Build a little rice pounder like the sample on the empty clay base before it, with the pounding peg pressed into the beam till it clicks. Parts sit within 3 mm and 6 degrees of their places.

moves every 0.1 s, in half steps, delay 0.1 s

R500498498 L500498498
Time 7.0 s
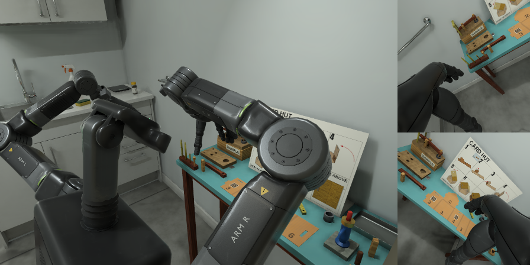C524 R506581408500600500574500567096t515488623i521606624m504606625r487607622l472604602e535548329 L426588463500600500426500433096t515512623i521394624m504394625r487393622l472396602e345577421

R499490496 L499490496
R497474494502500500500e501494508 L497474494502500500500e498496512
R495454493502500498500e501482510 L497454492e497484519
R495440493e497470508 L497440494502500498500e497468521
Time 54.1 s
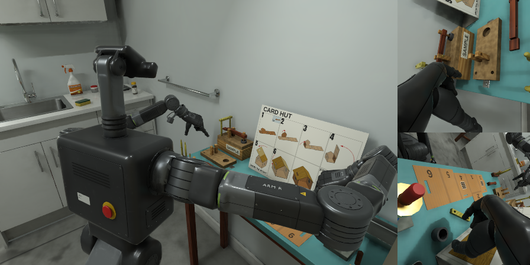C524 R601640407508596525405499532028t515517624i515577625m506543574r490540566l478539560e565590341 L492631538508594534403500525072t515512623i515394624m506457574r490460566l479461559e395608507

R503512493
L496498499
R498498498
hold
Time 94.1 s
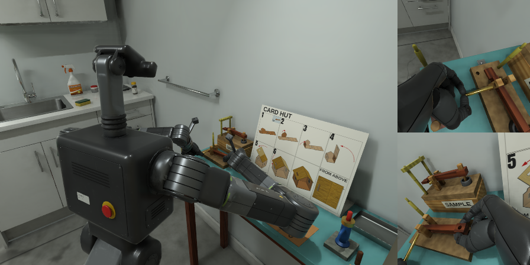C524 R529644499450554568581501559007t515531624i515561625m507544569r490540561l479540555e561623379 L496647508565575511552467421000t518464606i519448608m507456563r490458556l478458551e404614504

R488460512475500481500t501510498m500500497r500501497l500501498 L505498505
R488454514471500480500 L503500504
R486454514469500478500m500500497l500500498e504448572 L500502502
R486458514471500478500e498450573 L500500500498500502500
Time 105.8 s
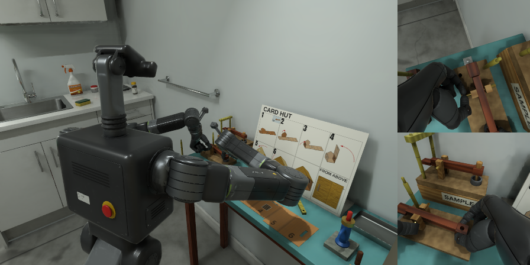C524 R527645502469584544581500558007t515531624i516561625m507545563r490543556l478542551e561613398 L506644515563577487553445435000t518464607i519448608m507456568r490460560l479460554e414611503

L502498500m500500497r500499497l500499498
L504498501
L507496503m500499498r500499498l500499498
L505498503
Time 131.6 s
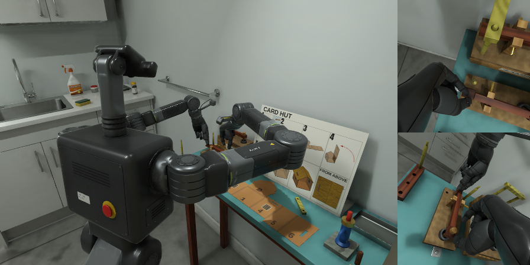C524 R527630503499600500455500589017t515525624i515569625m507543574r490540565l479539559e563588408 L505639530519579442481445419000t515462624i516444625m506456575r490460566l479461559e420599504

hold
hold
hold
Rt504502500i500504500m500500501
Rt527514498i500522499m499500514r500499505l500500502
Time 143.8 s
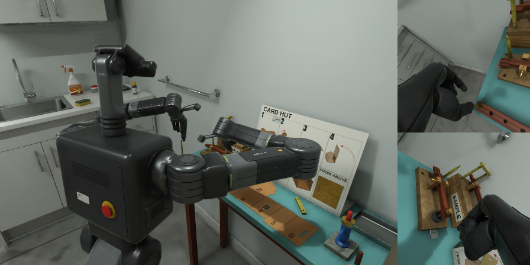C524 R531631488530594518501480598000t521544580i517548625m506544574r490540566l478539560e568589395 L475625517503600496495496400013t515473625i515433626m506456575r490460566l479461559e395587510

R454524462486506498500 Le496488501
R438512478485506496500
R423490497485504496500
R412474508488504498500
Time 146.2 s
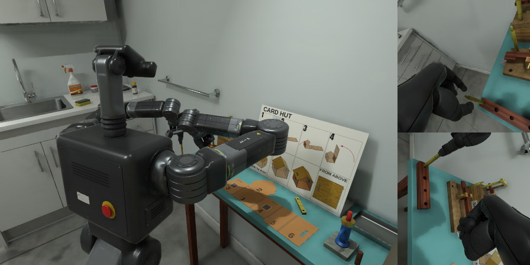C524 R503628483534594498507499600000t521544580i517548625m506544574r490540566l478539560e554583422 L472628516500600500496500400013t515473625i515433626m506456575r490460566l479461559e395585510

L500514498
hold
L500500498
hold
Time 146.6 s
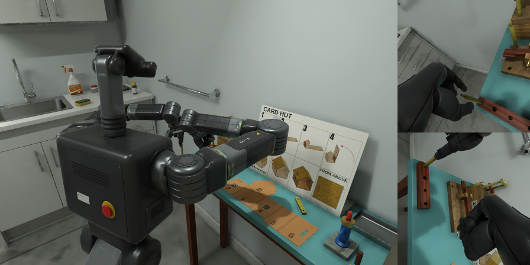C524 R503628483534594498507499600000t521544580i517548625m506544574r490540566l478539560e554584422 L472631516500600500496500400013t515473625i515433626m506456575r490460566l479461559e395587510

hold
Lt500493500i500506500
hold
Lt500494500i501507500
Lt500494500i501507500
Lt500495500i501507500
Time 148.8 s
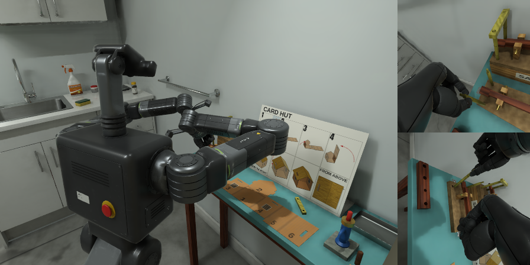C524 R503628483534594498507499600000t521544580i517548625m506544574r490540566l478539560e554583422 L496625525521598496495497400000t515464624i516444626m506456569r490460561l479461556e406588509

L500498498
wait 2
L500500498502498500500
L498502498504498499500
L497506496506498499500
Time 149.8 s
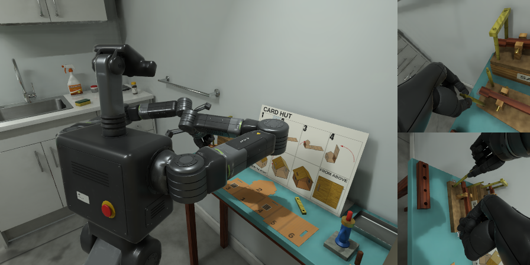C524 R503628483534594498507499600000t521544580i517548625m506544574r490540566l478539560e554583421 L496628525523597501497501400000t515464624i516444626m506456569r490460561l479461556e405589509

L496500499
L498498498502500502500
L500500498503500506500
L508500497501500510500
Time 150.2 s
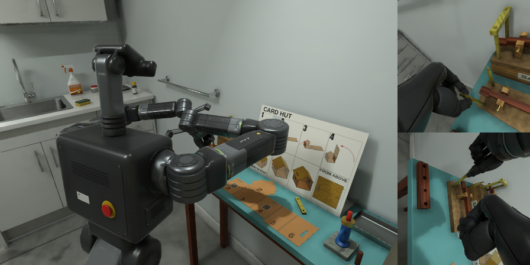C524 R503628483534594498507499600000t521544580i517548625m506544574r490540566l478539560e554583421 L495628525522597501497502400000t515464624i516444626m506456569r490460561l479461556e405590509

L514498496502500514500
L518498495502500516500
L516498496505500518500
L515500494504500516500
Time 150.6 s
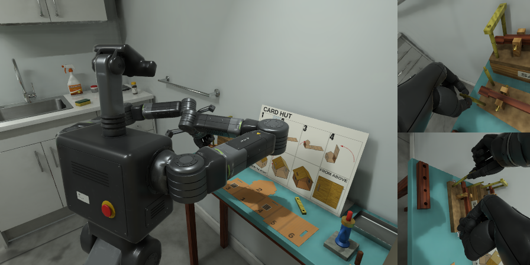C524 R503628483534594498507499600000t521544580i517548625m506544574r490540566l478539560e554583422 L497628525514599502497503400000t515464624i516444626m506456569r490460561l479461556e411588508

L513498494502500514500
L510500497501500510500
L506500499501500506500
L502500498
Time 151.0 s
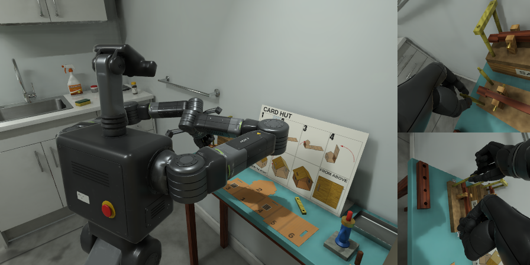C524 R503628483534594498507499600000t521544580i517548625m506544574r490540566l478539560e554583422 L500629525504600504496504400000t515464624i516444626m506456569r490460561l479461556e418586506

hold
hold
hold
L500502498500500502500
L502506498
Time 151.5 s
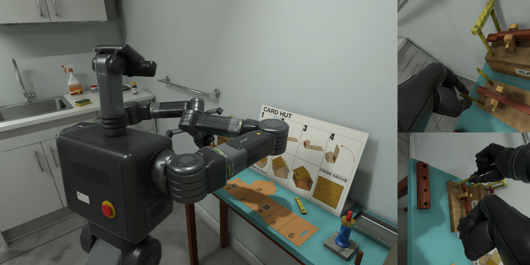C524 R503628483534594498507499600000t521544580i517548625m506544574r490540566l478539560e554583422 L500629525503600504496504400000t515464624i516444626m506456569r490460561l479461556e418586505

L502508498503500504500
L502508498
hold
hold
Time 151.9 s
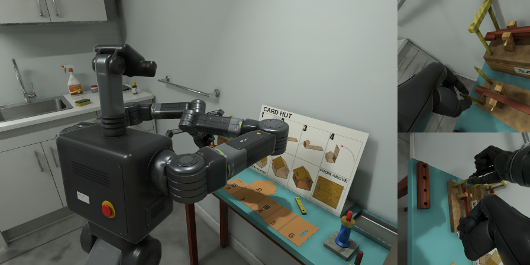C524 R503628483534594498507499600000t521544580i517548625m506544574r490540566l478539560e554583421 L501631524501600505496505400000t515464624i516444626m506456569r490460561l479461556e420587505

hold
Lt501497499i501504499m500500499r500499499l500499499
Lt500499500i500501500l500500499
Lt500501500i500499500m500500501r500501500l500500501
Lt500501500i500499500m500500501r500501501l500501501
Lt500502500i500498500
Lt500502500i500497500
Lt500505500i499493500
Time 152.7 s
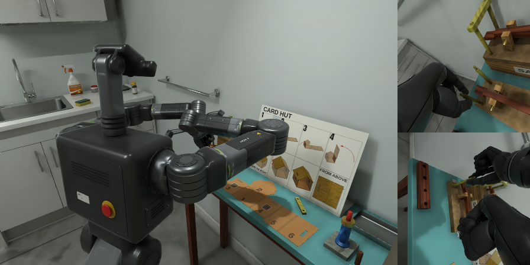C524 R503628483534594498507499600000t521544580i517548625m506544574r490540566l478539560e554583421 L501631525501600505496505400002t515466624i516442626m506456570r490460562l478461556e420587505

Lt500505500m500500502r500500502l501500502
hold
Lm500500502r500499503
Li500499499m500500502r500500502l500500502
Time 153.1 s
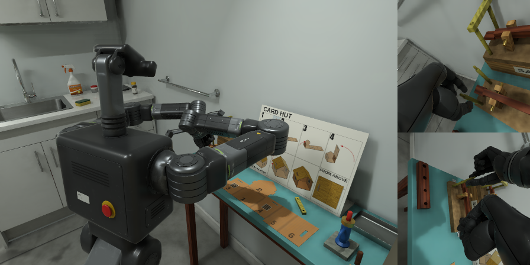C524 R503628483534594498507499600000t521544580i517548625m506544574r490540566l478539560e554583421 L501631525501600505496505400010t515471624i515436626m507456572r490460564l479461558e420587505

Lr500500502
Lm500500502
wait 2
Rt500500502i500503501
Rt499498518i498517504
Rt497481538i497537503
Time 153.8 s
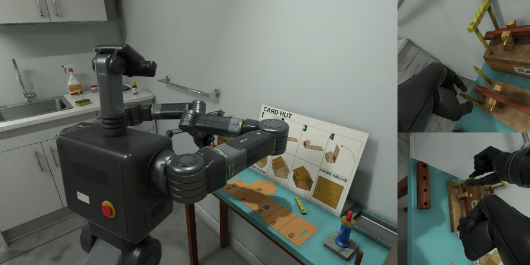C524 R503628483534594498507499600000t521544581i517549625m506544574r490540566l478539560e554583421 L501631525501600505496505400011t515471624i515435625m507456574r490460566l479461559e420587505

Rt495458540i498548499
Rt496449523i500540495l501500500
hold
Rt499482498
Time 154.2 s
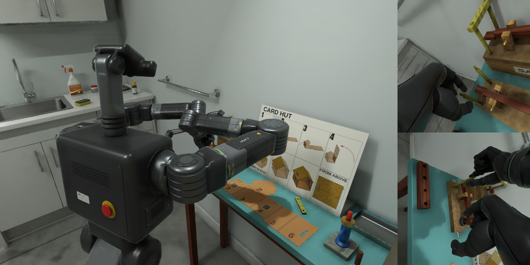C524 R503628483534594498507499600049t516506625i515596627m506544574r490540566l478539560e554583421 L501631525501600505496505400011t515471624i515435625m507456574r490460566l479461559e420587505

Ri500506498
Rt500497499
hold
R503498495t500501501i500501500 L498494498
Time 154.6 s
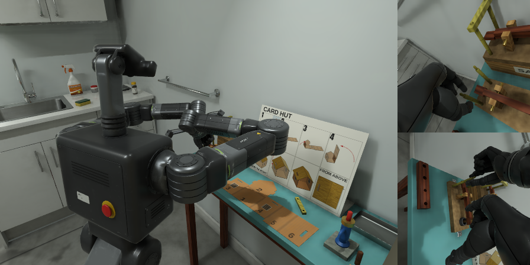C524 R503628483534594498507499600070t515488623i515603625m506544574r490540566l479539560e554583421 L501631525501600505496505400011t515471624i515435625m507456574r490460566l479461559e420587505

R513500490 L498488498
R529504476500500502500 L498480498500502500500
R551508460 L494470501502506502500e492478503
R575514443500500502500 L484464504502514502500
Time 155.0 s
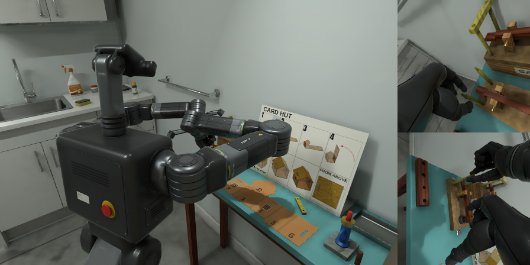C524 R505628481534594498507499600069t515489623i515604624m506544574r490540566l479539560e556584418 L500629525501600505496505400011t515471624i515435625m507456574r490460566l479461559e420586505

R595518430498500502500 L471464510505526505500
R604518421499500504500 L456472516507540507500
R610518418e547506332 L443476522509552509500
R608520418501498504500e526502329 L437478523509556509500
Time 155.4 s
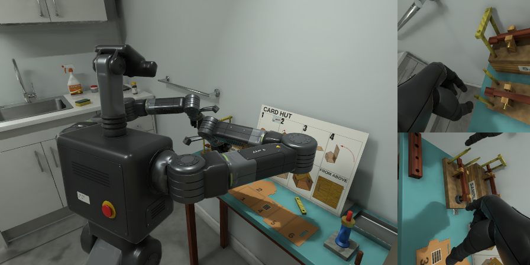C524 R523632469532595498507500600069t515490623i515604624m506544574r490540566l479539560e567587396 L496623527499600508479508403011t515471624i515435625m507456574r490460566l479461559e412582507

R608518420e510500329 L435478525509558509500
R610520418499500504500e493500333 L437480525507558509500
R612520418 L437478525509558509500
R612520418501500504500 L437478525509558509500
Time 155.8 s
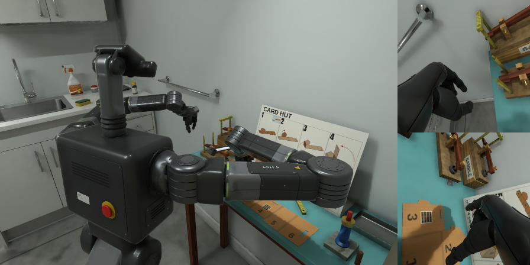C524 R544636453530595499506500600069t515490623i515604624m506544574r490540566l479539560e570587362 L484620532498599515443511418011t515471624i515435625m507456574r490460566l479461559e391581510

R612520418 L435478525509558509500
R610520418501500504500 L435478525509558509500
R610520418 L433480526510560511500
R602520423498500502500 L433480528510560511500
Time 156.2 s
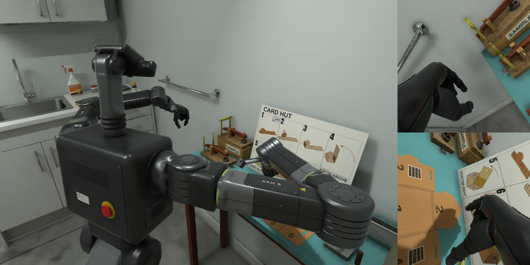C524 R566640437527596499506500600069t515490623i515604624m506544574r490540566l479539560e563586336 L472615537499597523416511447011t515471624i515435625m507456574r490460566l479461559e373581507

R586524435 L435480527510560511500e441496480
R566524452500498502500 L435478527509560509500
R540522470 L435480527510558511500
R518512485 L439480525509554509500
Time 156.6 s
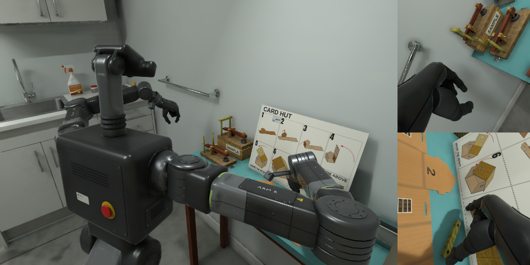C524 R584645424526597499505500600069t515490623i515604624m506544574r490540566l479539560e557584326 L459612542502596529401507485011t515471624i515435625m507456574r490460566l479461559e361580504

L446484520507548509500
R502500498 L456486516507540507500
L469490510505528505500
L483494506502516502500
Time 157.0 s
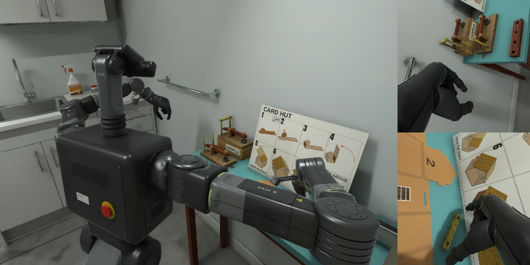C524 R586647422525597499505500600069t515490623i515604624m506544574r490540566l479539560e556584325 L449608546507594533402501518011t515471624i515435625m507456574r490460566l479461559e357581502

hold
hold
hold
hold
R498502500
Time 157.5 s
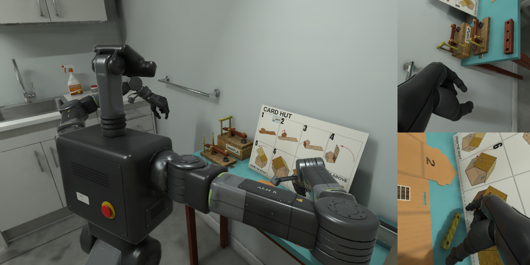C524 R586647422526597499505500600069t515490623i515604624m506544574r490540566l479539560e556584325 L447608547509594533403500525011t515471624i515435625m507456574r490460566l479461559e357582502

R496506501
R496516501
R496522501
R496522501
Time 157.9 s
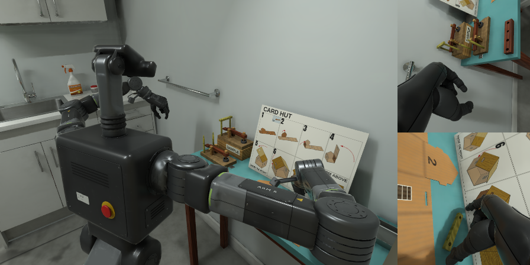C524 R586650423526597499505500600069t515490623i515604624m506544574r490540566l479539560e556584325 L447608547509594533403500525011t515471624i515435625m507456574r490460566l479461559e357582502

R498514500
R498506500
hold
hold
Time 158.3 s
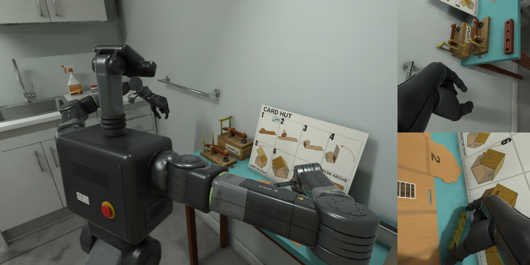C524 R586653423526597499505500600069t515490623i515604624m506544574r490540566l479539560e557584326 L447608547509594533403500525011t515471624i515435625m507456574r490460566l479461559e357582502

hold
Rt500507501i500493501
hold
Rt500505501i500493501
Ri500495500
Ri500496500
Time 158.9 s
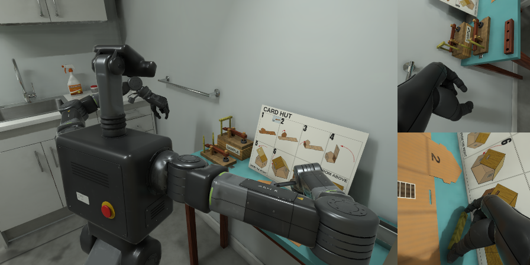C524 R586653423526597499505500600059t515496624i515596626m506544574r490540566l479539560e557584326 L447608547509594533403500525011t515471624i515435625m507456574r490460566l479461559e357582502

Rt500498500i500501500
Rt500501501i500498501m500500499r500500499l500501499
Rt500508501i500490501m500500497r500500497l501500497
R498494500m500500497l501500497
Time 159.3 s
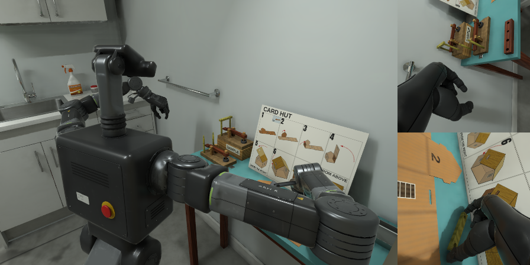C524 R586653423526597499505500600059t515495625i515594626m506544574r490540566l479539560e557584326 L447608547509594533403500525011t515471624i515435625m507456574r490460566l479461559e357582502

R498488500m500500497r500500497l501500497
R495470507500504500500i500493500m500500497r500500497l501500497
R489448520500508500500t500508501m500500497r500500497
R477426540500512500500m500500497r500500497l500500498
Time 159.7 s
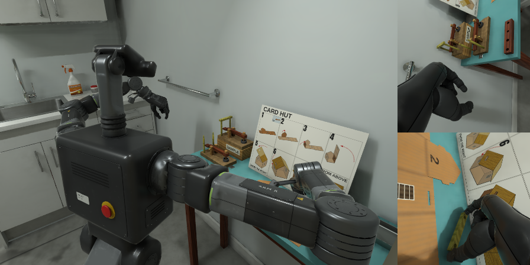C524 R586650423525597499506500600056t515496625i515591626m506544570r490540562l479539556e557584326 L447608547509594533403500525011t515471624i515435625m507456574r490460566l479461559e357582502

R464412558500518498500
R454410571498522498500m500500497r500501497l500500498
R447416580500524500500
R441430585500522500500m500500497l500501498e545500603
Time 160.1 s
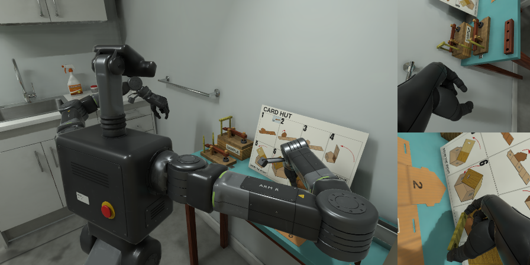C524 R579635433526597496517500599056t515497625i515592626m506544567r490540559l479539554e561585333 L447608547509594533403500525011t515471624i515435625m507456574r490460566l479461559e357582502

R434444588500522500500m500501498r499501498e541490619
R426454591500524500500
R420468594500524500500
R417478597500524500500t499507501i501493501m500501499r500502499l500501499
